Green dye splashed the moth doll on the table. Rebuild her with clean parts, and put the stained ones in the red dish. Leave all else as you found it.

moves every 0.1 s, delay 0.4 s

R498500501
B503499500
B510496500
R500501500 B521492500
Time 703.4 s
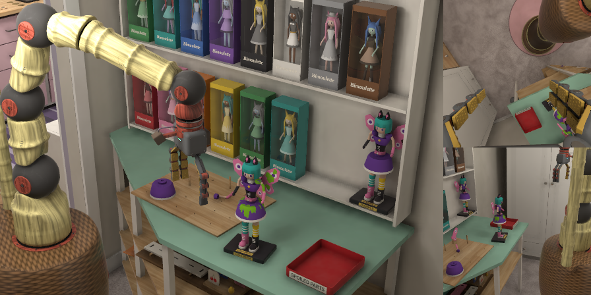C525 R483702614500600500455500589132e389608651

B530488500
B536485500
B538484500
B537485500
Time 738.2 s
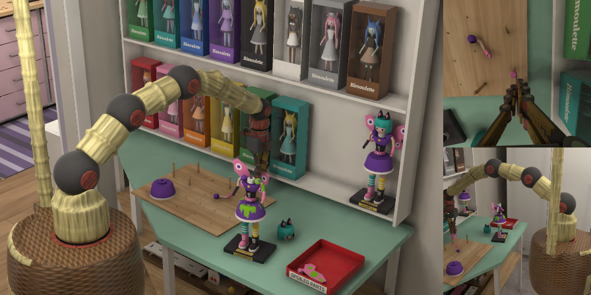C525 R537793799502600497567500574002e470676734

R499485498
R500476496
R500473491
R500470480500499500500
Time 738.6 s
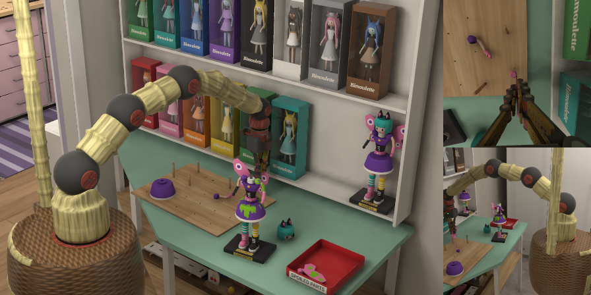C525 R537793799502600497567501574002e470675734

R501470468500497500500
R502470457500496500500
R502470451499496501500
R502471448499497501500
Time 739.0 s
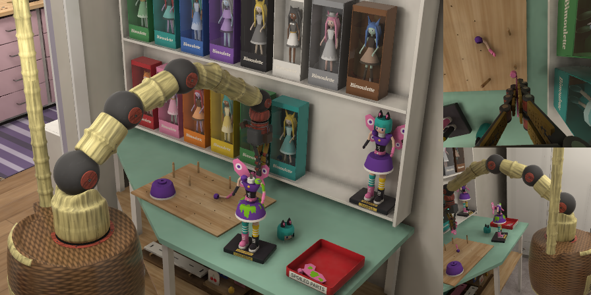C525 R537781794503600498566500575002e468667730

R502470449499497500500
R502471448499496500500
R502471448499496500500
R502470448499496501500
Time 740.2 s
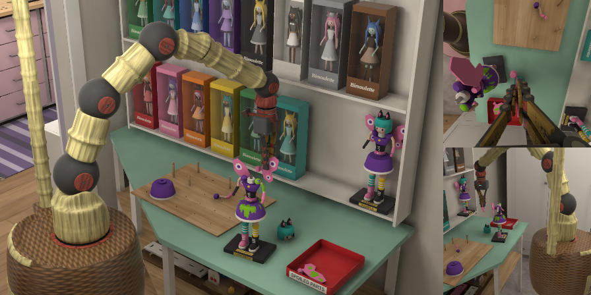C525 R540744734504600497553500585002e456629692

R496506480499499501500
R494513489
R495513494
hold
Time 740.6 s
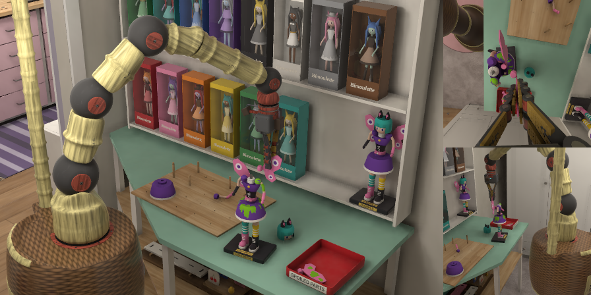C525 R540739720504600497550501587002e451624684

hold
R499500499
hold
hold
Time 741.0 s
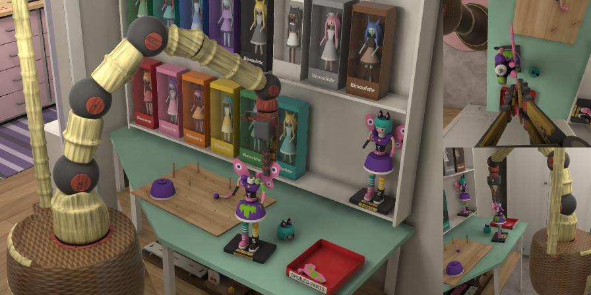C525 R538743718503600496550502587002e451625683

hold
R500503498
R500506497
R500507497
R499507498
R499506499
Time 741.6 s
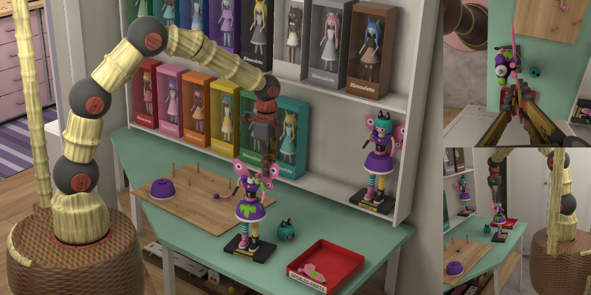C525 R538743718503600496550502587002e451625683

R499506499
Re504498502
hold
R499500499500500499500
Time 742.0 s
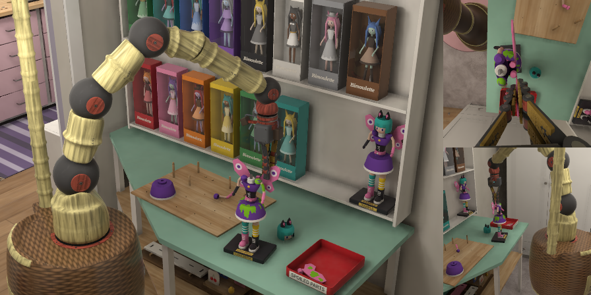C525 R538746717503600496550502587002e452625683

hold
hold
R499503499
R499505499
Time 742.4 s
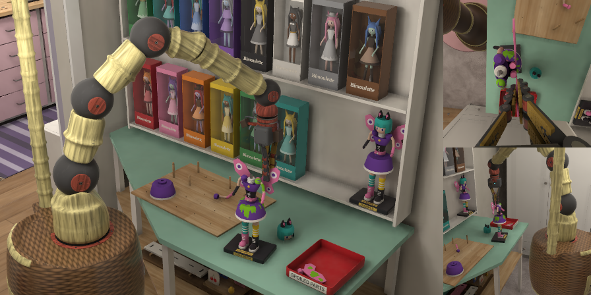C525 R538746717503600496550501587002e453625684

R499506498
R499508498
hold
hold
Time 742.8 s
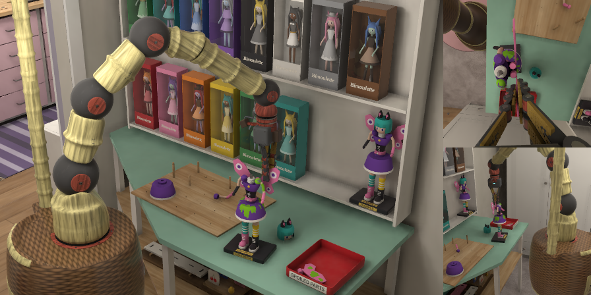C525 R538747717503600497550501587002e453625684

hold
R499504499
R499502499500500499510
R499501499500500499508
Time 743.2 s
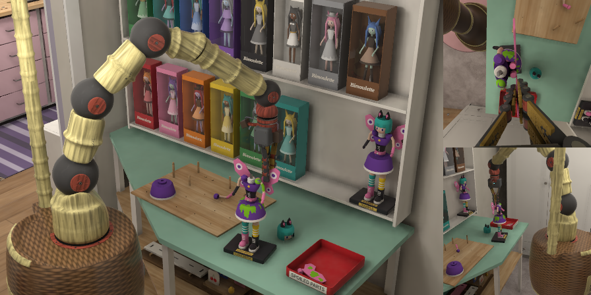C525 R538747717503600497550502587002e454626684

hold
hold
hold
hold
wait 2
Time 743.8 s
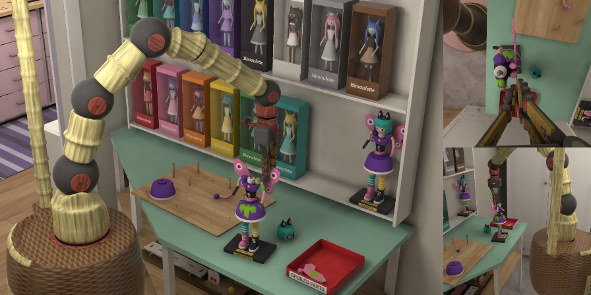C525 R538747717503600497550501587005e453625684

hold
hold
R500494499
R500486499
R499477499
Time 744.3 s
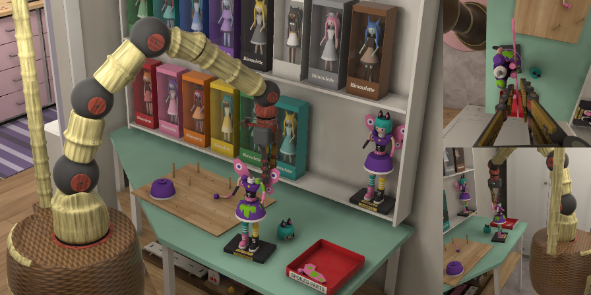C525 R538747717504600497550501587014e453625684

R498473498
R499471498
R499473499500500500540
R496481499500500501540
R492490499500500501540
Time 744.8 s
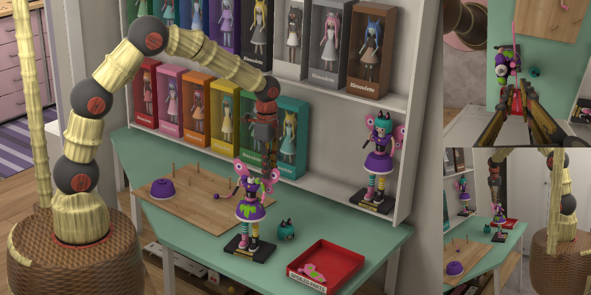C525 R538739717504600497550501587014e450623682

R490499498501500501540
R489504498501500501540
R489507498501500501538
R490507499501499501500
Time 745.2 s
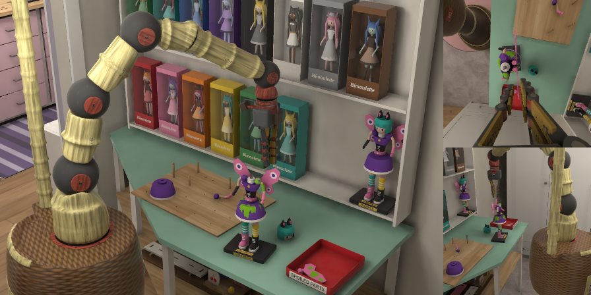C525 R537731717503600497550501587014e446620681

R490507499
R489508498501500501500
R489508498
R489507498501500501500
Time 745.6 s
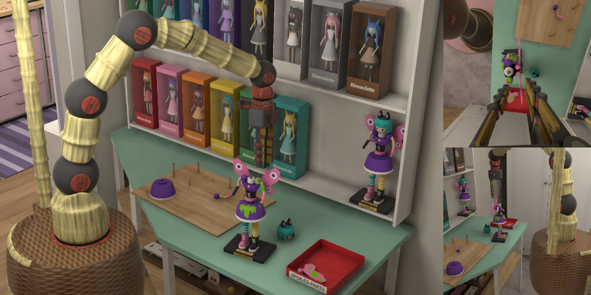C525 R533732717502600498550501587045e444619680

R490506499
R492506499501500501500
hold
hold
